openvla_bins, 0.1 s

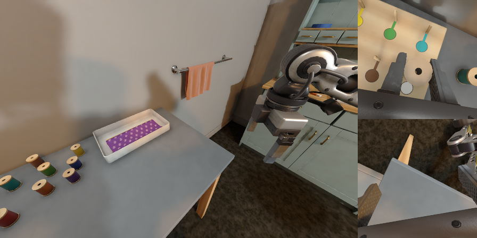R 233 65 346, 0 80 60, -9 59 -80, 108. L -605 215 271, -49 43 76, 57 -49 65, 31. Base. Camera 422, 0 -80 -60

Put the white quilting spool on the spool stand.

128 128 128 128 128 128 250 128 128 128 128 128 128 63 128 128 128
